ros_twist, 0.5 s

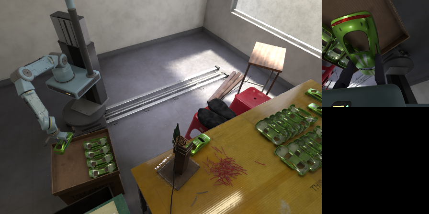R 544 347 622, 0 -1 -100, 28 -96 1, 45. Base. Camera 969 1299 1807, -63 -27 -73, -41 91 1

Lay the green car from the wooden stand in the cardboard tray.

twist: {linear: {x: 0.061, y: 0.048, z: -0.160}, angular: {x: 0.01, y: 0.02, z: 0.59}}
gripper: {position: 0.036}
cmd_vel: {linear: {x: 0.000, y: 0.000}, angular: {z: 0.000}}
